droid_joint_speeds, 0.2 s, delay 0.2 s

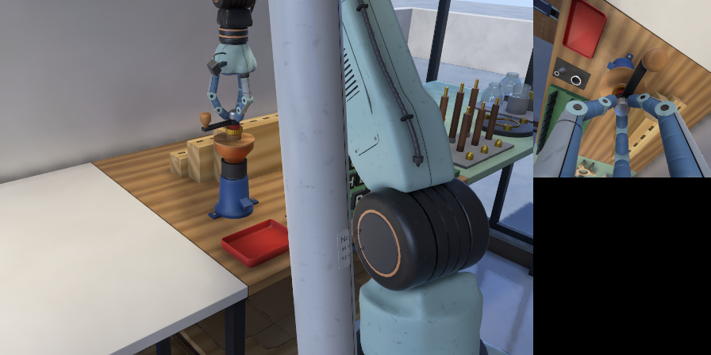R joints 15 21 76 2 73 -14, 515 -131 237, 0 -1 -100, 100 -2 0, 18, tips 0 -17 147, 14 9 146, -15 8 146. Torso joints 190. Base. Camera -306 468 552, 69 -59 -42, -64 -77 3

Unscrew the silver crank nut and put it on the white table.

[0.00, -0.01, 0.02, 0.00, -0.02, -2.25, 0.98, 0.000, 0.000, 0.000, 0.002, -0.007, 0.002, 0.000, 0.000, 0.000, 0.000, 0.000, 0.000, 0.00]
